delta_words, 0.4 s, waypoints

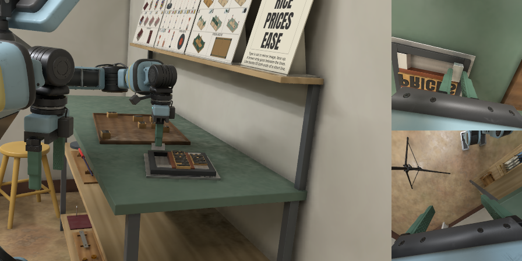R -267 292 828, 0 100 0, 5 0 100, 110. L -90 348 1364, 0 100 0, -14 0 99, 21. Base. Camera 410, 2 22 98, 100 -8 0

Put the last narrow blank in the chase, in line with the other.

L left 3 down 3 away 1 ccw 1 close 21 B500500500
